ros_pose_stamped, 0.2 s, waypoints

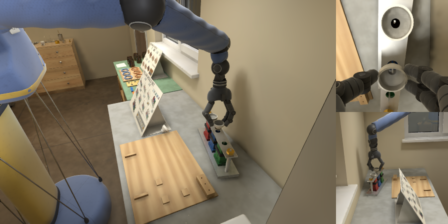R 927 -398 927, -3 -18 -98, 97 -22 1, 43, tips 0 -34 176, 15 30 178, -15 33 178. Base. Camera 462 -1011 1471, 27 79 -54, 94 -34 -4
pose: {position: {x: 0.9267, y: -0.3979, z: 0.9270}, orientation: {x: 0.779, y: 0.620, z: -0.070, w: 0.063}}
gripper: {position: 0.0432}
thumb: {thumb_x: 0.0000, thumb_y: -0.0344, thumb_z: 0.1764}
index: {index_x: 0.0152, index_y: 0.0299, index_z: 0.1777}
middle: {middle_x: -0.0152, middle_y: 0.0327, middle_z: 0.1781}
base: {forward: 0.0000, left: 0.0000, turn_left: 0.000}

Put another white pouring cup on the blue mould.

pose: {position: {x: 0.9267, y: -0.3979, z: 0.9090}, orientation: {x: 0.779, y: 0.621, z: -0.069, w: 0.063}}
gripper: {position: 0.0289}
thumb: {thumb_x: 0.0000, thumb_y: -0.0305, thumb_z: 0.1757}
index: {index_x: 0.0152, index_y: 0.0262, index_z: 0.1769}
middle: {middle_x: -0.0152, middle_y: 0.0296, middle_z: 0.1774}
base: {forward: -0.0001, left: -0.0001, turn_left: -0.001}
